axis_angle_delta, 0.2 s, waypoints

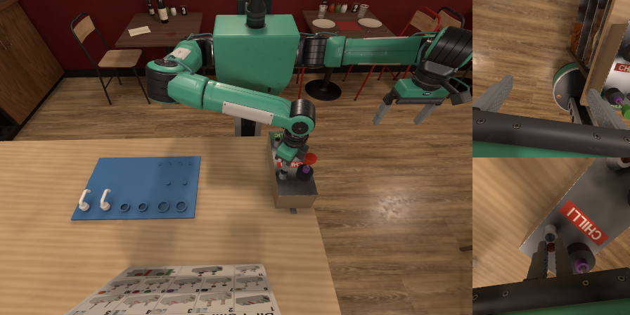R 557 96 168, 0 0 -100, -79 61 0, 11. L 501 401 317, 0 0 -100, 0 -100 0, 110. Base. Camera 987 -64 758, -62 -1 -79, -1 100 -1

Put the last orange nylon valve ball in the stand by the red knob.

right position: 0.0 -0.2 0.0; gripper: 0.0
base: 0.0 0.0 0.0
